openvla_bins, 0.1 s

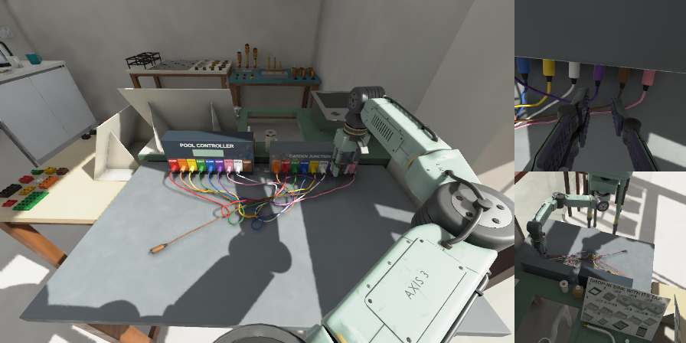R 293 -10 693, 0 75 66, 100 -5 5, 27. Base. Camera 516, 0 -78 -63

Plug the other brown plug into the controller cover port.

108 134 120 129 113 117 98 128 128 128
